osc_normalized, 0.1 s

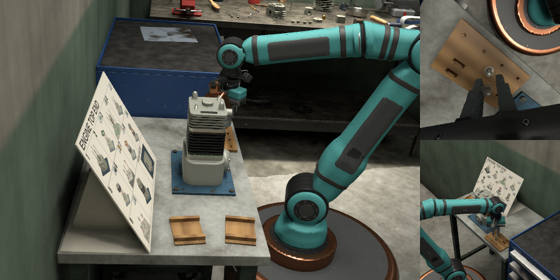R 344 -99 71, 0 0 -100, -75 66 0, 20. Camera 665 1305 728, -17 -88 -45, -98 15 9

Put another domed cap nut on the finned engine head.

[0.000, 0.000, 0.000, -0.004, 0.003, 0.007, 0.64]
